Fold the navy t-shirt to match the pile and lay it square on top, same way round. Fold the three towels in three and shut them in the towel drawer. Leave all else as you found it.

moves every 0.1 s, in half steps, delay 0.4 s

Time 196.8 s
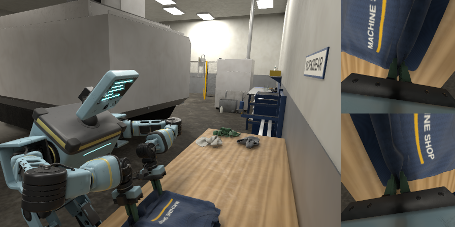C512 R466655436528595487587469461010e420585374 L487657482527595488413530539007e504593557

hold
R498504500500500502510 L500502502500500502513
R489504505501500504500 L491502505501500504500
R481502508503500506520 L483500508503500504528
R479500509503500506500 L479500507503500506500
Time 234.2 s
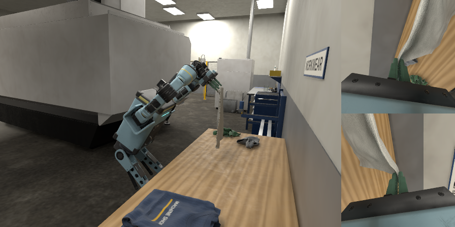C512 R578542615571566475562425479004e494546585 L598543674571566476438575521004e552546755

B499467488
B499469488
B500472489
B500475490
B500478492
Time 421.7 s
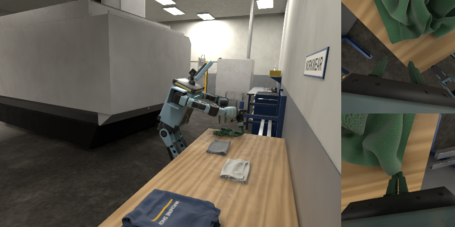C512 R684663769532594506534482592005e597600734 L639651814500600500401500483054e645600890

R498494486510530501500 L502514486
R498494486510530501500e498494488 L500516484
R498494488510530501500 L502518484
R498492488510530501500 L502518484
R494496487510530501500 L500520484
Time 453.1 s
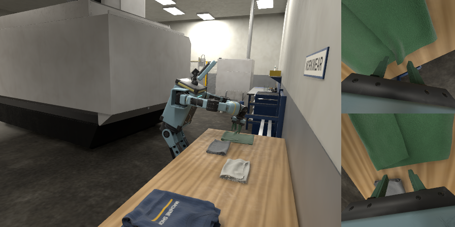C512 R647646720482598507590519460054e586582688 L672662785501600500464500593050e656598859

R518502504496470487500 L525466495
R521502507498468488500 L531462494
R520500505497472490500 L529468494
R512500504499486494500 L517482496
hold
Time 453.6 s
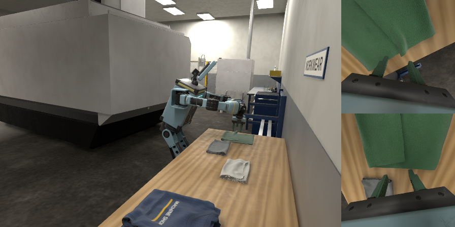C512 R651645720493600502599507486054e585580687 L676653784501600500464500593053e657594858

R500500500
hold
R500504500500496500500
R499516504500484500500
R501526510500474500500
R503530510500470500500
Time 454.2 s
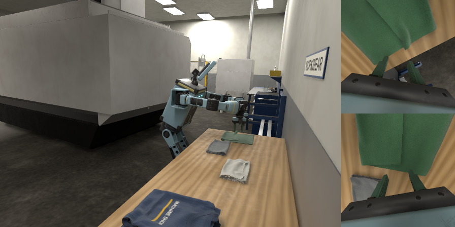C512 R654645721500600500600500501054e586580688 L681648783501600500464500593053e658590855

R503530510500470500500e505510509
R501530508500470500500e505508507
R501530508500470500500
R499534506500472500500 L500500500
R499530504500476500500
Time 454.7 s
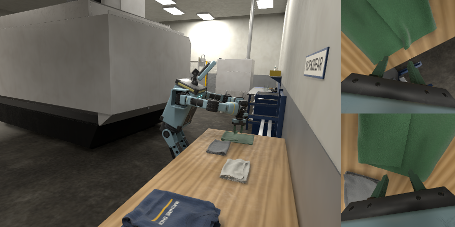C512 R654650723500600500598500518054e587583689 L681648783501600500464500593053e658590855

R499532504500478500500
R501528504500480498500
R500516502500488500500
hold
hold
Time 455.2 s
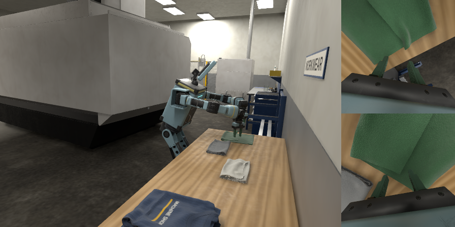C512 R654659724500600499590501543054e588587691 L681648783501600500464500593053e658590855

R500514498
R498528498
R496530499
R498522500
hold
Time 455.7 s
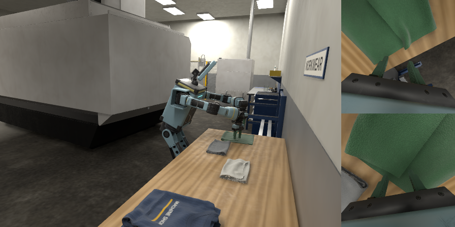C512 R654662725500600499585501552054e588589691 L681648783501600500464500593053e658590855

R498504500
R498502500500500500492
hold
hold
hold
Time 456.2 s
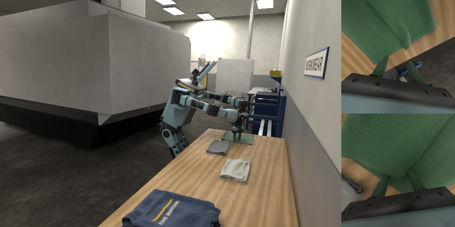C512 R654668725500600499586500552054e588592692 L681648783501600500464500593053e658590855

R500504500500500500495
hold
hold
R500502498500500500494
hold
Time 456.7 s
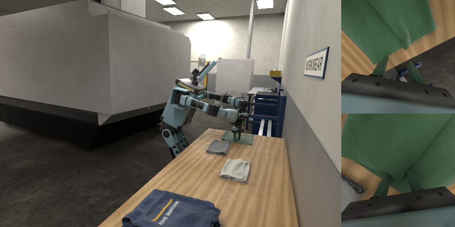C512 R654668725500600500586500552042e588592692 L681648783501600500464500593053e658590855

hold
R498502500500500500494
hold
hold
R500502500500500500494
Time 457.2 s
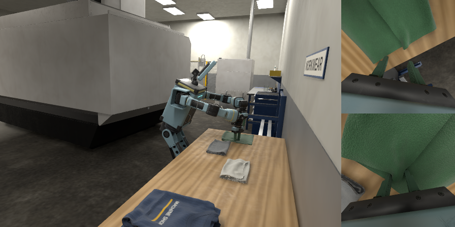C512 R654668725500600500585500552036e588592692 L681648783501600500464500593053e658590855

hold
R500504498500500500494
hold
hold
R500502500500500500494
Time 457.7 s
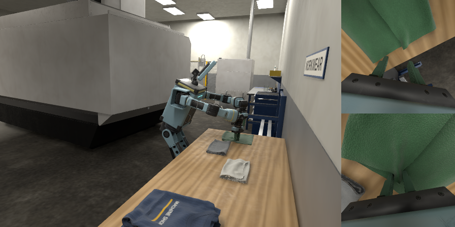C512 R654668725500600500585500552025e588592692 L681648783501600500464500593053e658590855

hold
R500502500500500500493
R498502500500500500493
hold
hold
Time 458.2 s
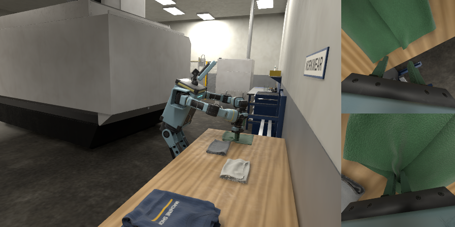C512 R654668725500600500585500552013e588592692 L681648783501600500464500593053e658590855

hold
R500502500498500502490
hold
R500502500500500500500
hold
hold
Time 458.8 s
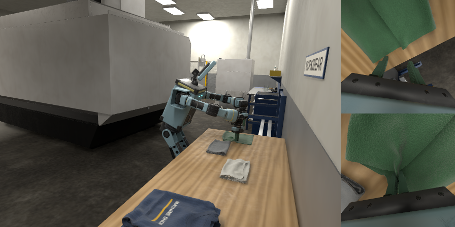C512 R654668725500600500585499552006e588592692 L681648783501600500464500593053e658590855

hold
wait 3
R496490498500504500500
R491476495500508500500e493480489
R491468493500508500500
R493468495500508500500
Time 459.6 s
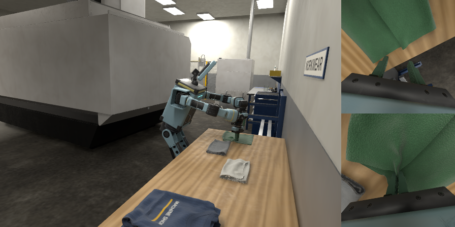C512 R654668725500600500585500552005e588592692 L681648783501600500464500593053e658590855

R492484497
hold
hold
hold
hold
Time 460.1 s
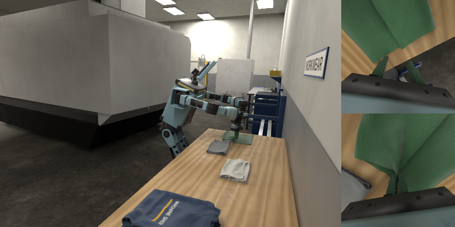C512 R652662724500600500589500546005e586588689 L681648783501600500464500593053e658590855

hold
R492484501500502500500
R481470504500504500500
R475466505500506500500
R473472507
R475476507500504502500
R473480507500506502500
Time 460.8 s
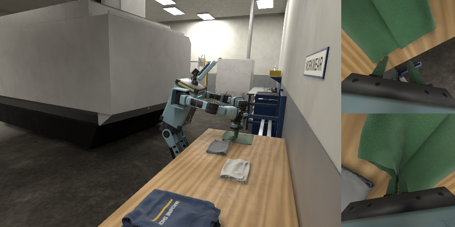C512 R651659724500600500589500546005e585587688 L681648783501600500464500593053e658590855

R468486510500506500500
R466488512500506500500e486486484
R470490512500506500500
R477494507
R490500501502504502500
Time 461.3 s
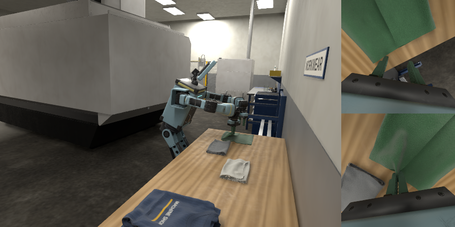C512 R643652726500600499591500542005e581583684 L681648783501600500464500593053e658590855

R503510492
R512520487500502500500
R518526484
R520528482500502500500
R521528480500504500500
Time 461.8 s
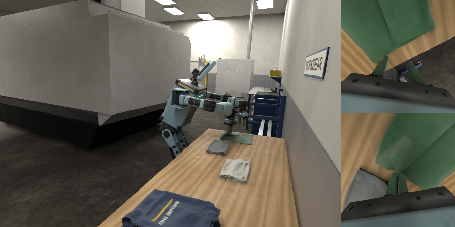C512 R638651727500600500592500538005e578581681 L681648783501600500464500593053e658590855

R520528482
R518528484
R518526484
R518526486
R511516491
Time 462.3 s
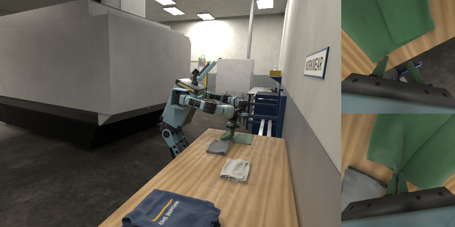C512 R643658723500600500593500536005e580585682 L681648783501600500464500593053e658590855

R504506497
hold
hold
L486522486500506502500
L473542474500514502500
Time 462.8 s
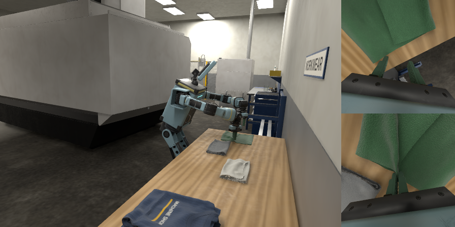C512 R647664719500600500593500536005e581589684 L681648783501600500464500593053e658590855

L471548472500516500500
L478542479500514498500
L484538486500512500500
L491536491500508500500
L495530493500506500500
L495526495500506500500
